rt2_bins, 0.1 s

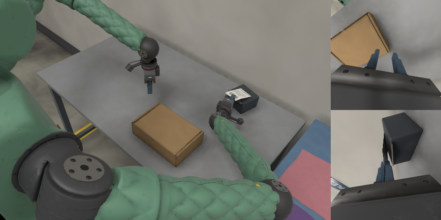R 978 -82 99, 95 28 -11, -11 -3 -99, 0. L 652 168 212, -1 0 -100, 64 77 0, 36. Base. Camera 15 -551 1052, 50 49 -72, 70 -71 1

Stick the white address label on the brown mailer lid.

0 127 129 130 128 128 128 255 128 128 128 128 128 128 171 128 128 128
